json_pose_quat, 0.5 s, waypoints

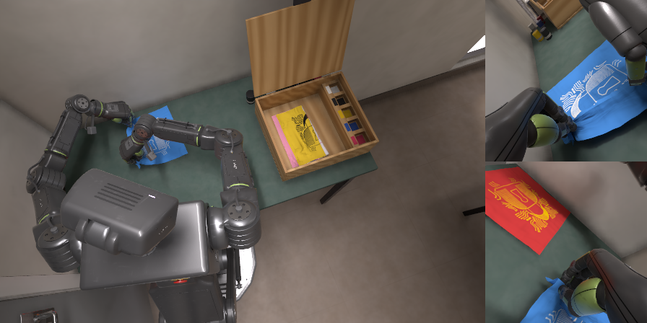R 396 165 62, 1 0 -100, -24 97 0, 0, tips 18 48 120, 22 59 125, 5 38 120, -12 48 122, -28 49 109. L 558 204 59, -1 0 -100, -21 98 0, 0, tips 13 -52 122, 22 -48 125, 2 -48 126, -12 -47 121, -28 -49 109. Base. Camera -58 -232 1194, 32 -1 -95, -12 -99 -3
{"right": {"position": [0.396, 0.165, 0.062], "rotation": [0.006, -0.123, 0.992, 0.001], "gripper": 0.000, "thumb": [0.018, 0.048, 0.120], "index": [0.022, 0.059, 0.125], "middle": [0.005, 0.038, 0.120], "ring": [-0.012, 0.048, 0.122], "little": [-0.028, 0.049, 0.109]}, "left": {"position": [0.558, 0.204, 0.059], "rotation": [0.004, 0.106, -0.994, 0.000], "gripper": 0.000, "thumb": [0.013, -0.052, 0.122], "index": [0.022, -0.048, 0.125], "middle": [0.002, -0.048, 0.126], "ring": [-0.012, -0.047, 0.121], "little": [-0.028, -0.049, 0.109]}, "base": [0.000, 0.000, 0.000]}

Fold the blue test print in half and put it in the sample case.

{"right": {"position": [0.396, 0.161, 0.074], "thumb": [0.019, 0.068, 0.109], "index": [0.020, 0.042, 0.118]}, "left": {"position": [0.558, 0.198, 0.072], "thumb": [0.019, -0.081, 0.105], "index": [0.018, -0.029, 0.115], "middle": [0.005, -0.039, 0.120], "ring": [-0.013, -0.047, 0.121]}}
